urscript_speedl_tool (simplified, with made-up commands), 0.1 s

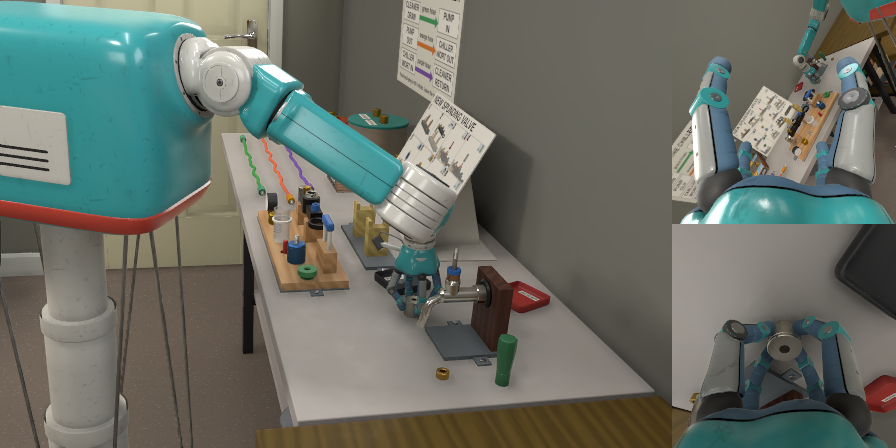R 183 654 1297, 1 100 1, 98 -1 19, 29, tips 0 -21 122, 22 0 123, 0 22 123, -21 0 123. L -472 261 1627, 90 7 -44, -44 4 -90, 126, tips 0 73 123, 73 0 123, 0 -73 123, -73 0 123. Base. Camera 1561, 2 36 93, 100 -5 0

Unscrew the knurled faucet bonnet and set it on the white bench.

right: speedl(in_tool([-0.001, -0.001, -0.006, 0.00, 0.00, 0.00]), a=5)
right: rq_move(188)
right: set_thumb([0.000, -0.016, 0.001])
right: set_index([0.016, 0.000, 0.002])
right: set_middle([0.000, 0.016, 0.002])
right: set_ring([-0.016, 0.000, 0.001])
left: speedl(in_tool([0.000, 0.000, 0.000, 0.00, 0.00, 0.00]), a=5)
left: rq_move(0)
left: set_thumb([0.000, 0.000, 0.000])
left: set_index([0.000, 0.000, 0.000])
left: set_middle([0.000, 0.000, 0.000])
left: set_ring([0.000, 0.000, 0.000])
set_base([0.000, 0.000, 0.00])
